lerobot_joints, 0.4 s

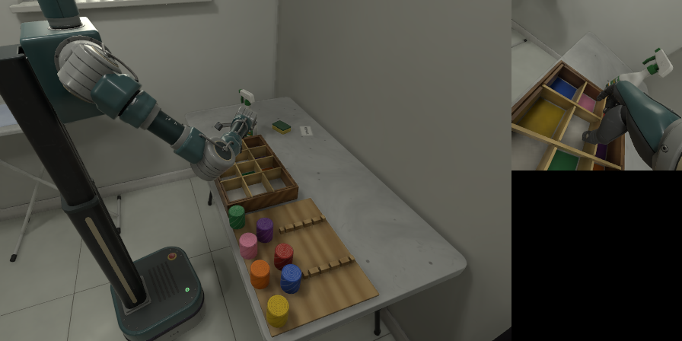R joints 40 25 -60 81 69 -51 -40, 525 41 127, 5 5 -100, 24 97 6, 48, tips 15 3 125, 15 89 126, 6 43 74, -10 40 66, -22 39 59. Torso joints 833. Base. Camera 47 -879 815, 41 66 -63, 85 -53 0
{"j1.pos": 39.7, "j2.pos": 24.6, "j3.pos": -60.5, "j4.pos": 80.8, "j5.pos": 68.8, "j6.pos": -50.8, "j7.pos": -39.9, "grip.pos": 50, "thumb_x.pos": 14.9, "thumb_y.pos": 3.4, "thumb_z.pos": 124.7, "index_x.pos": 14.9, "index_y.pos": 89.4, "index_z.pos": 126.3, "middle_x.pos": 6.2, "middle_y.pos": 43.4, "middle_z.pos": 74.1, "ring_x.pos": -9.6, "ring_y.pos": 40.3, "ring_z.pos": 66.1, "little_x.pos": -21.6, "little_y.pos": 39.1, "little_z.pos": 59.4, "t1.pos": 832.6, "forward.pos": 0.0, "left.pos": 0.0, "turn_left.pos": 0.0}

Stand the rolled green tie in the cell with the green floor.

{"j1.pos": 29.4, "j2.pos": 41.5, "j3.pos": -57.3, "j4.pos": 103.0, "j5.pos": 52.6, "j6.pos": -46.2, "j7.pos": -23.0, "grip.pos": 44, "thumb_x.pos": 16.0, "thumb_y.pos": 12.6, "thumb_z.pos": 124.2, "index_x.pos": 15.4, "index_y.pos": 84.2, "index_z.pos": 125.9, "middle_x.pos": 6.2, "middle_y.pos": 43.4, "middle_z.pos": 73.1, "ring_x.pos": -9.6, "ring_y.pos": 40.3, "ring_z.pos": 65.2, "little_x.pos": -21.0, "little_y.pos": 39.1, "little_z.pos": 58.3, "t1.pos": 832.6, "forward.pos": 0.0, "left.pos": 0.1, "turn_left.pos": 0.0}
